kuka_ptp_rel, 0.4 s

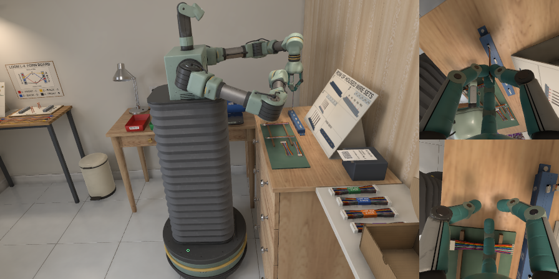R joints 70 22 -77 106 -128 88 -104, 449 48 1003, 0 45 -89, 93 -33 -17, 29, tips 0 -22 147, 20 11 146, -20 12 147. L joints 89 21 -77 83 -140 129 20, 556 103 1109, 1 2 -100, 100 10 1, 0, tips 0 9 146, 6 -3 146, -7 -3 146. Torso joints 465. Base. Camera 228 -1411 1588, -9 89 -45, 99 5 -9

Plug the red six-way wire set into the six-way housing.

R: GRIP(29.4)
L: PTP_REL {A1 -0.54, A2 0.14, A3 -0.01, A4 0.23, A5 -0.15, A6 -0.44, A7 0.28}
L: GRIP(6.6)
L: SET_thumb({thumb_x 0.0, thumb_y -0.9, thumb_z -0.9})
L: SET_middle({middle_x -1.0, middle_y 0.1, middle_z 1.0})
